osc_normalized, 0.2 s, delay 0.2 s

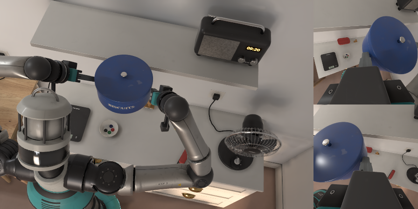R 329 -261 701, 60 34 -72, 22 -94 -26, 0. L 327 -43 704, 45 -47 -76, -23 -88 41, 0. Camera -179 -292 1566, 47 1 -88, 18 -98 8

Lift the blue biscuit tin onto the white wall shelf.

[0.266, 0.088, 0.041, 0.000, 0.000, 0.000, 0.99, 0.265, 0.083, 0.041, 0.000, 0.000, 0.000, 1.00]
